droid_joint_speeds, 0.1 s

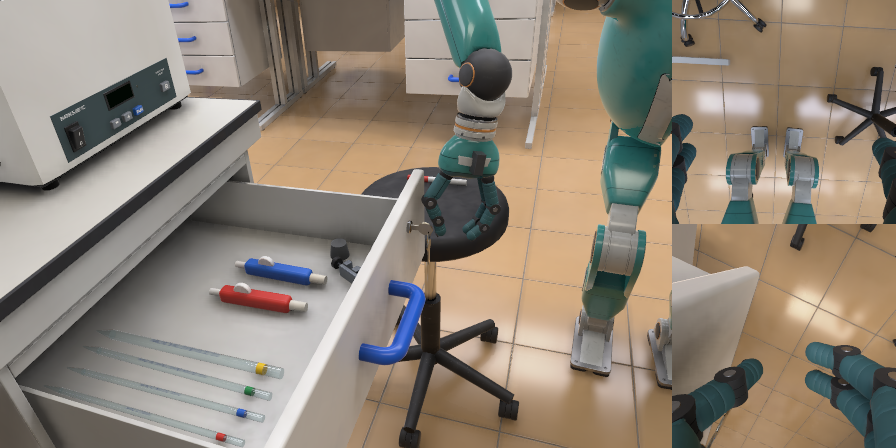R joints -21 135 26 107 -86 42 110, 515 -392 684, 21 -11 -97, -42 88 -19, 31, tips 0 -24 146, 12 24 147, -12 23 147. L joints 123 40 -69 106 -84 96 3, 439 -21 807, 0 0 -100, 0 -100 0, 126, tips 0 75 145, 12 -74 147, -12 -74 147. Torso joints 278. Camera 1242 -268 1170, -77 -35 -54, -36 93 -9

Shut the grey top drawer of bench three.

[0.06, -0.33, -0.11, -0.18, 0.07, 0.01, -0.49, 0.76, 0.000, 0.000, 0.000, 0.000, 0.000, 0.000, 0.000, 0.000, 0.000, 0.01, -0.02, 0.00, -0.01, 0.00, 0.00, 0.01, 0.00, 0.000, 0.000, 0.000, 0.000, 0.000, 0.000, 0.000, 0.000, 0.000, 0.000]
